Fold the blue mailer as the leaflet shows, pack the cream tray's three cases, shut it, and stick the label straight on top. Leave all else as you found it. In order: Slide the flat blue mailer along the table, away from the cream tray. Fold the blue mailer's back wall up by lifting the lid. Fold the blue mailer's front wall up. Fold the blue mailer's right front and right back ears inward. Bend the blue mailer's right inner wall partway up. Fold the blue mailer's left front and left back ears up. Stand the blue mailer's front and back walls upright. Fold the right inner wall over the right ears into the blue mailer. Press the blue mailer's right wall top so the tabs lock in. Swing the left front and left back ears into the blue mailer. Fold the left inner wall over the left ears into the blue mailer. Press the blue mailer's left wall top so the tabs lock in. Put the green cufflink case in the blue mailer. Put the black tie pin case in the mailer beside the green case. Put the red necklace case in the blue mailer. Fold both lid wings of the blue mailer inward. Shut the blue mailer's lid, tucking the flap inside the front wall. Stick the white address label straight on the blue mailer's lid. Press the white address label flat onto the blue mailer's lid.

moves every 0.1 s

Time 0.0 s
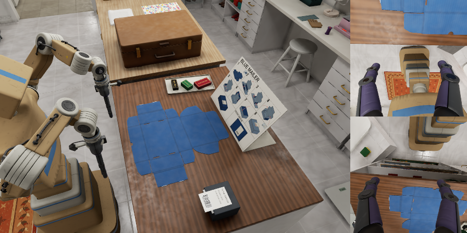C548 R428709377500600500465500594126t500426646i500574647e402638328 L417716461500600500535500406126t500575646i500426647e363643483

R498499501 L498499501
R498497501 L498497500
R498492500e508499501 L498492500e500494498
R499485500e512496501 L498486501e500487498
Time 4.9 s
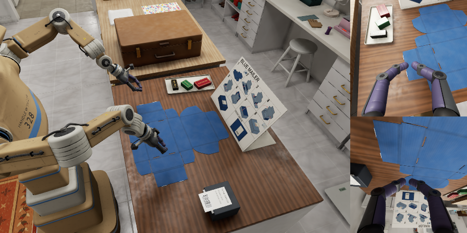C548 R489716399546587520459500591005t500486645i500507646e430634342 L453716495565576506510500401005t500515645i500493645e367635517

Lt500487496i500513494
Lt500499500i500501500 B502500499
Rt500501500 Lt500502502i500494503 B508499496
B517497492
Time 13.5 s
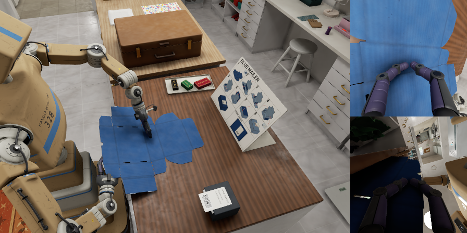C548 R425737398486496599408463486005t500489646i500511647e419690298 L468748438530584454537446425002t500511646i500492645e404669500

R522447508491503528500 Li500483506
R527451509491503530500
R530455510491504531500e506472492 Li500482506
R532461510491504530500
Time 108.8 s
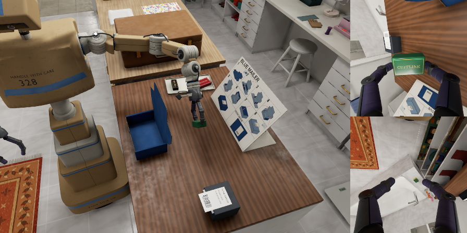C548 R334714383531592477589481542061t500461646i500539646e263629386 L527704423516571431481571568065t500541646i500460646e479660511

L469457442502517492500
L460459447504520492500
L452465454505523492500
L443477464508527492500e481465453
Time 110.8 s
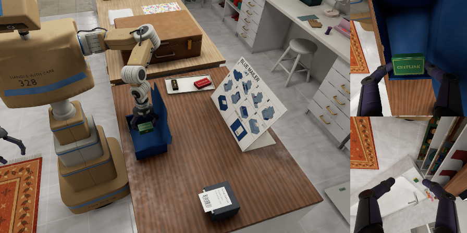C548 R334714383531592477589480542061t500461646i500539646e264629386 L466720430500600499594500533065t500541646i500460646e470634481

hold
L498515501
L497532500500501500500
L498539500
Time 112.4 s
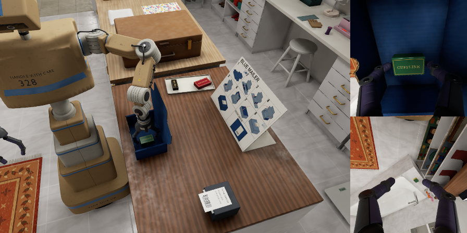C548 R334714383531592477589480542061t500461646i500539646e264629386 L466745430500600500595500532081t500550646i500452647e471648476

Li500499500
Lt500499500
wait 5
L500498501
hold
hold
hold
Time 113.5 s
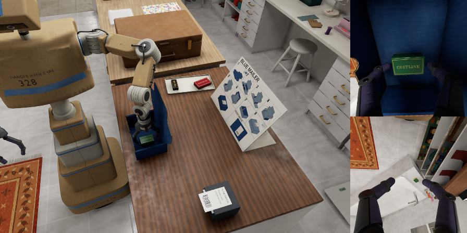C548 R334714383531592477589480542061t500461646i500539646e264629386 L466745430500600500595500532082t500549646i500451647e471648476

L499482501e499488501
L499464501499499500500
L496453502499498502500
L493450503498496505500t500506500i500494500
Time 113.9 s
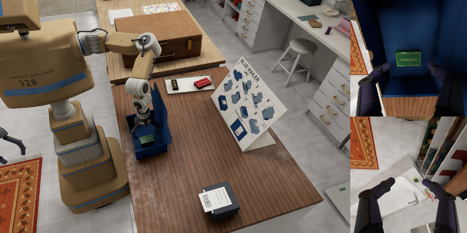C548 R334714383531592477589480542061t500461646i500539646e263629386 L465733430499600499594501533082t500549646i500451647e472641479

L485448504495491513500t500513500i500487500
L476449506493486521500
L469451511491483529500t500508500
L464450516489481535500
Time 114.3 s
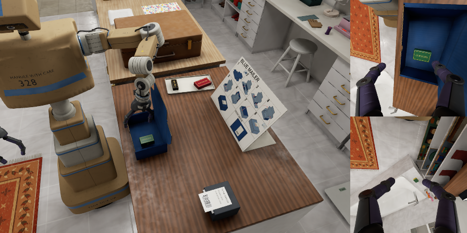C548 R334714383531592477589480542061t500461646i500539646e263629386 L456712432474596486583529548106t500562646i500439647e476637495

L464449524489482539500t500501500
L467450532490484541500
L476456544491485540500
L487465554493485538500
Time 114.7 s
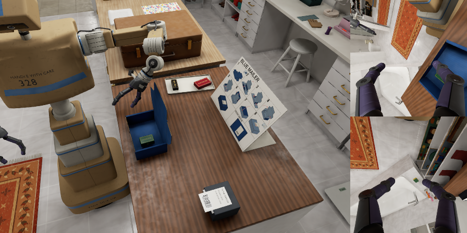C548 R334713383531592477589480542061t500461646i500539646e263629386 L443694441438570465546569556108t500563646i500438647e477651527

L503479563497484533500e471545572
L517492566501484526500e467531559
L528504562505485517500e471504543
L535510555509487509500e483474527
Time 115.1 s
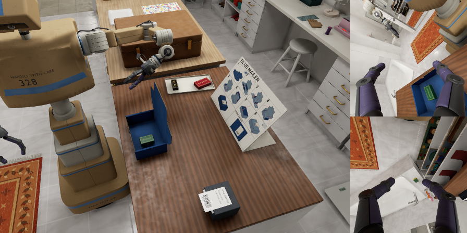C548 R334713383531592477589480542061t500461646i500539646e263630386 L448687470427539444497580560108t500563646i500438647e464663553

L536513547511490503500e494463510
L534515539512492499500e501459498
L534517536513493496500e504457490
L535521538515494494500e507459484
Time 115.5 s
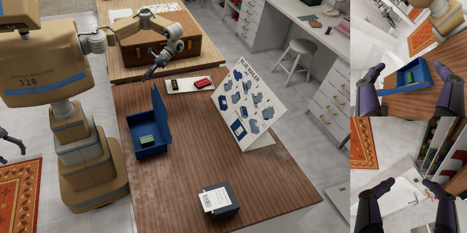C548 R334714383531592477589480542061t500461646i500539646e263630386 L462693486433545441487571569108t500563646i500438647e462646555

L537526540517494491500e509463477
L538531545520495488500e506465478
L538535551524495485500e502468481
L535535554526495483500e498479491
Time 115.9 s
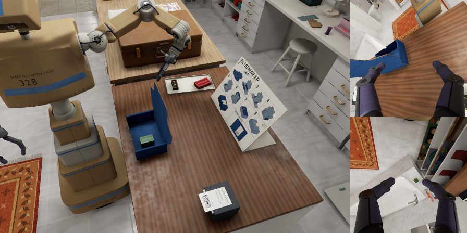C548 R334714383531592477589481542061t500461646i500539646e263630386 L480707506448571453490550586108t500563646i500438647e464632547

L532534557528494480500
L530531557529493477500
L528526553528492475500
L524519544524491476500
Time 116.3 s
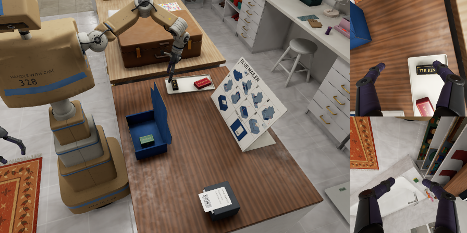C548 R334714383531592477589481542061t500461646i500539646e263629386 L494721529476595482490516598108t500563646i500438647e460628551

L518511532517492480500
L513505521512494484500
L507502512507497490500
L503501506503498495500
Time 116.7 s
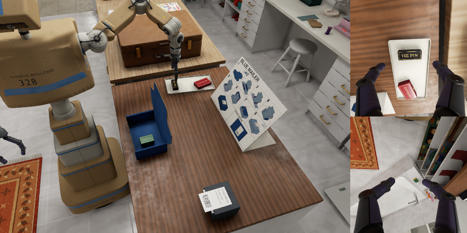C548 R334714383531592477589480542061t500461646i500539646e263629386 L500725539498600499483501599108t500563646i500438647e455627555

hold
L499498502501500499500
hold
hold
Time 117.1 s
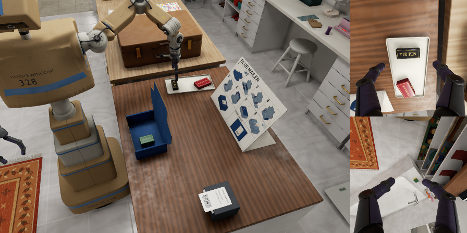C548 R334714383531592477589481542061t500461646i500539646e263629386 L501725540500600500483500599108t500563646i500438647e455627556

L499514501
L500529501500501500500
L500534502
L499529502t500495500i500505500
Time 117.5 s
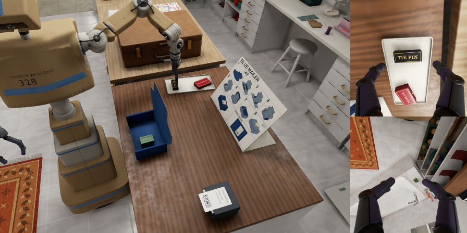C548 R334714383531592477589481542061t500461646i500539646e264629386 L501735540500600500484500599108t500563646i500438647e458632555

L498522501t500495501i500506501
L498518500t500496500i500504500
L498515501t500497501i500505501
L499513501t500499500i500500499
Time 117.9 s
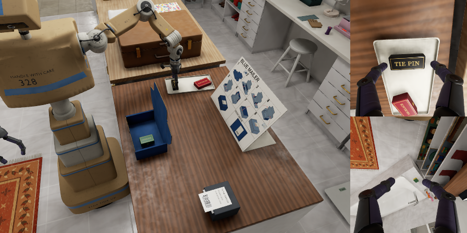C548 R334714383531592477589480542061t500461646i500539646e263629386 L501744541500600500484500599097t500558647i500444647e461637554

L500507500t500499500i500505500
Lt500500499i500498499
Li500498500
Lt500495500i500505500
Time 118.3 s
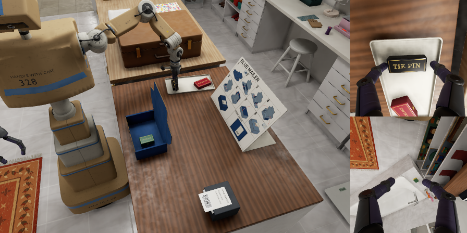C548 R334714383531592477589481542061t500461646i500539646e263629386 L501746540500600500484500599096t500557646i500444647e462638553

Lt500489500i500511500
Lt500497500i500505500
Lt500499500i500503500
Lt500502500i500505500
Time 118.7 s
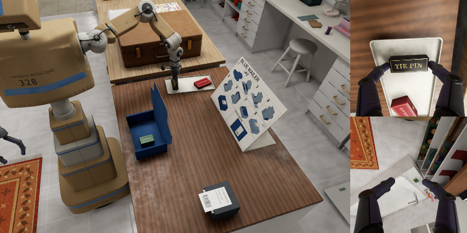C548 R334714383531592477589481542061t500461646i500539646e263629386 L501746540500600500484500599084t500552646i500451647e462638553

Lt500495500i500512500
Lt500489500i500518499
L498499501t500488500
Lt500486499i500518498
hold
Li500519498
Lt500487500
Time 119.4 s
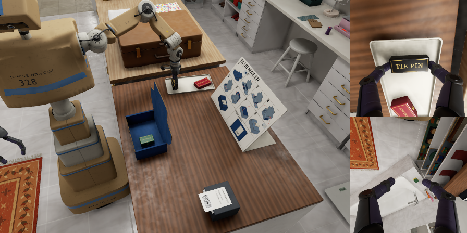C548 R334714383531592477589481542061t500461646i500539646e263629386 L501746541500600500484500599080t500550646i500454647e462638553

hold
hold
L499482500
L499466500
L499454500499500500500
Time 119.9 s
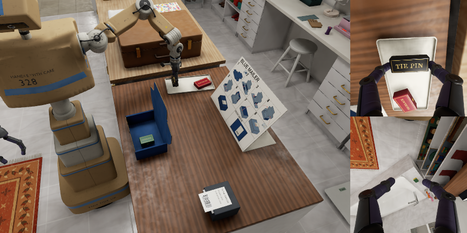C548 R334714383531592477589481542061t500461646i500539646e263629386 L501737540500600500484500599080t500550646i500454647e459634555

L501448496498501501500
L506451484493501505500
L512459470487501508500
L518468452481502510500
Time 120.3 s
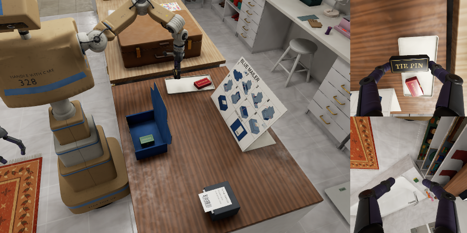C548 R334714383531592477589481542061t500461646i500539646e264629386 L504720534495599490485509598080t500550646i500454647e458627552

L520476440477503510500
L517477431476504509500
L513475430478504507500
L507473431480504504500
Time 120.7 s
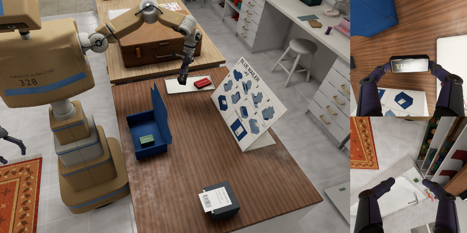C548 R334714383531592477589481542061t500461646i500539646e263629386 L512708502480589458487540591080t500550646i500454647e468631540

L502470429482504501500
L496467432485504498500
L492463434487503496500
L487458437487501495500
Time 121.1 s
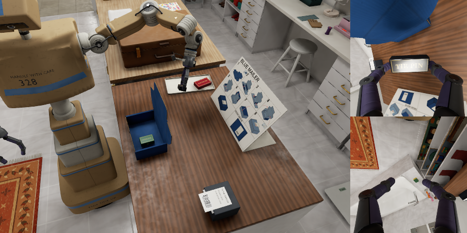C548 R334714383531592477589481542061t500461646i500539646e263629386 L510694473480580443494557582080t500550646i500454647e470632535

L483453439487500493500
L478449446486499491500
L474446451484497490500e497515516
L467449456481497492500e496519519
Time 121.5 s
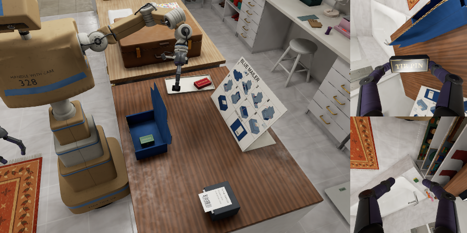C548 R334714383531592477589481542061t500461646i500539646e263629386 L501674450491568428500573569080t500550646i500454647e469635540

L458455458479499494500e497522516
L451473458482505497500e503523505
L444489455486512499500e510522490
L443507455494519499500
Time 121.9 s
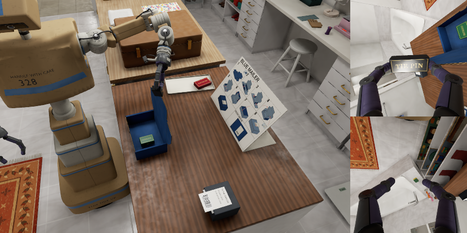C548 R334713383531592477589481542061t500461646i500539646e263629386 L481665432485552416510586551080t500551646i500454647e470644542

L442520455501524496500
L449532461508526492500e523543418
L456538469513527487500e513520417
L468540479516525483500e504495432
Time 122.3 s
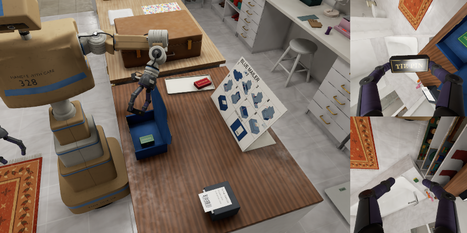C548 R334714383531592477589481542061t500461646i500539646e264629386 L461680416464566434540575552080t500551646i500454647e479658513

L483541489518521481500e499479447
L496542495519519479500e495470455
L507547500520519477500e490466456
L516548504520518477500e486469457
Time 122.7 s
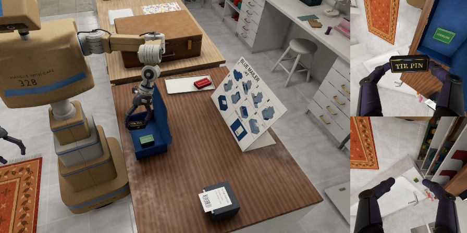C548 R334713383531592477589481542061t500461646i500539646e264629386 L461700415473590465574543552080t500551646i500454647e477647493

L520548506520518477500e482477454
L520546507520518478500e478483452
L516536507516515482500e479489460
L511527506512512487500e482494469
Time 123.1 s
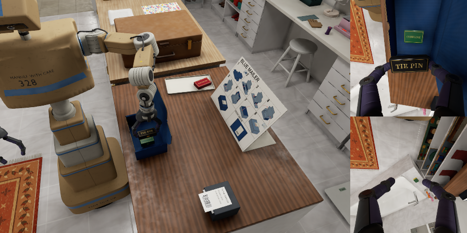C548 R334714383531592477589481542061t500461646i500539646e264629386 L470718418494600494592508538080t500551646i500454647e470639476

L505517505508508492500e487499478
L502509502504505495500e491499486
Le495499493
hold
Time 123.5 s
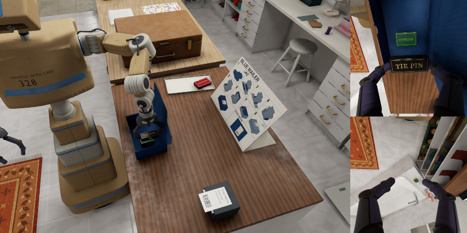C548 R334714383531592477589480542061t500461646i500539646e263629386 L471721418500600500595500532080t500551646i500454647e466638470

hold
hold
hold
L499516503
L499533504500499500500e501516495
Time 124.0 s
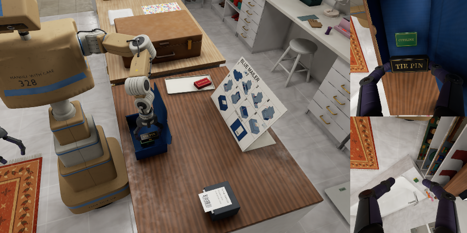C548 R333714383531592477589480542061t500461646i500539646e263629386 L471726419500600500595500532080t500551646i500454647e466640470

L499539503
L498536501
L498531501
L499524501
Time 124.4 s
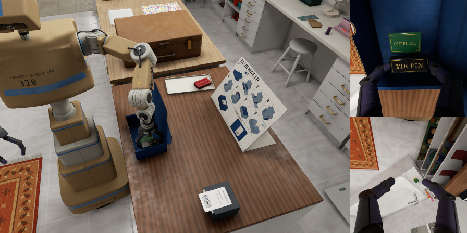C548 R334714383531592477589480542061t500461646i500539646e264629386 L471741419500600500594500533080t500551646i500454647e467648468

L499519502
L499514501t500490500i500514499
L499507501t500497500i500505500
Lt500501500i500499500
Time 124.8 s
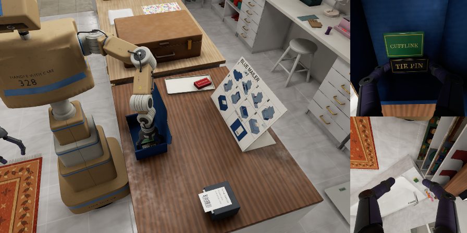C548 R334714383531592477589480542061t500461646i500539646e264629386 L471747419500600500594500533081t500551646i500454647e466652468

L499499501t500503500i500497500
Lt500505500i500495500
Lt500508500i500490500
Lt500504500i500492500
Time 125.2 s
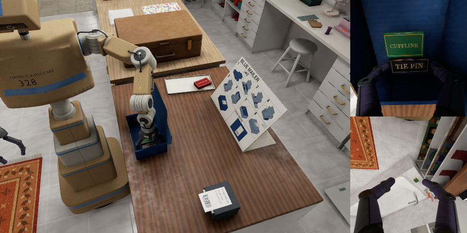C548 R334714383531592477589480542061t500461646i500539646e264629386 L471747419500600500594500533092t500557646i500448647e466652468

Lt500501500i500495500
Lt500498500
hold
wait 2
L499482501
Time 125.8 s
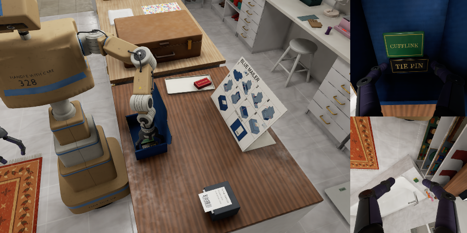C548 R334714383531592477589480542061t500461646i500539646e264629386 L471746419500600500594500533097t500557646i500444647e466652468

L499464501
L499451498498500501500
L499446494496500502500t500495500i500505500
L500442484490499504500
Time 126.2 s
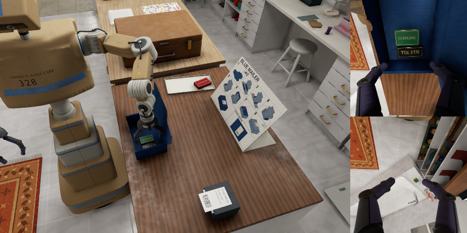C548 R334714383531592477589480542061t500461646i500539646e264629386 L471726417498600495594504533092t500554646i500446647e468642471

L501439475483498506500e504477517
L505436471477497508500t500498500i500505500e507481523
L510434471473496510500e510487530
L518434479471494510500t500498500
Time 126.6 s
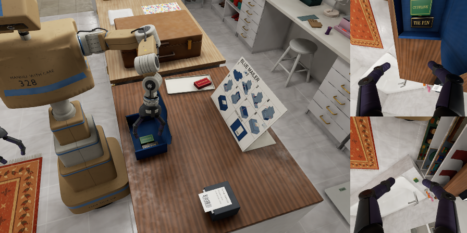C548 R334714383531592477589480542061t500461646i500539646e263629386 L473703405489594466592523533085t500552646i500451647e471634482

L528435490470492510500t500501500i500501500
L539446507471489510500t500497500i500507500
L547460522473486511500t500498500i500501500
L551480537477483511500t500496500i500506500
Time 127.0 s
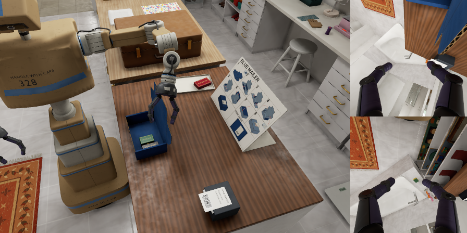C548 R334714383531592477589480542061t500461646i500539646e263629386 L491678407486566426579552532078t500549646i500454647e478640505

L551498547482481510500t500499500i500497500
L547515554488480509500
L541525557493479508500
L536531560498479506500
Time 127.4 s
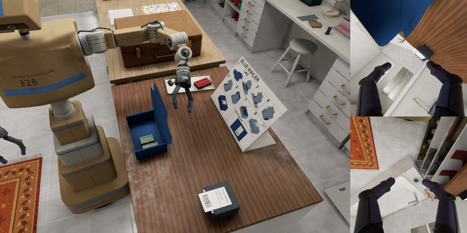C548 R334713383531592477589480542061t500461646i500539646e263629386 L511685429502553415560567543080t500548646i500452647e476653530

L531532560502479505500
L528532563506479505500e483517533
L526529563509479503500
L525527564512479502500
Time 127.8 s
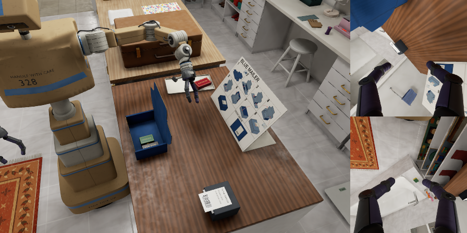C548 R334714383531592477589480542061t500461646i500539646e263629386 L525699456524561425540565565080t500548646i500452647e469660546

L524526567515478502500
L522523567517478503500
L521522567519478503500
L519522567520478504500
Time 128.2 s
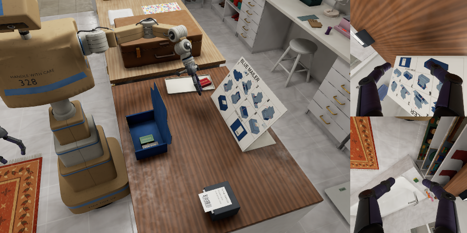C548 R334714383531592477589480542061t500461646i500539646e263629386 L534709482539576448516550585080t500548646i500452647e465660552

L517522568520477505500e503496496
L513521567520477506500
L509521569520476506500
Re501501500 L504519566518477506500e506486493
